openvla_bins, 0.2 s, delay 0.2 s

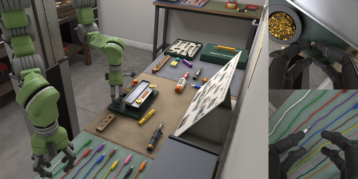R -228 226 686, -2 83 56, 92 -20 33, 29, tips 19 -23 146, 18 23 146, -18 23 146, -18 -23 146. L -81 41 1117, 1 86 51, 6 51 -86, 11, tips 18 13 147, 18 -14 147, -18 -9 147, -18 9 147. Base. Camera 1551, 1 -83 -56

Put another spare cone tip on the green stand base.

155 118 152 129 65 85 0 128 141 122 128 108 119 128 109 119 128 148 119 143 109 118 129 120 122 30 128 128 128 128 128 128 128 128 128 128 128 128 128 128 128
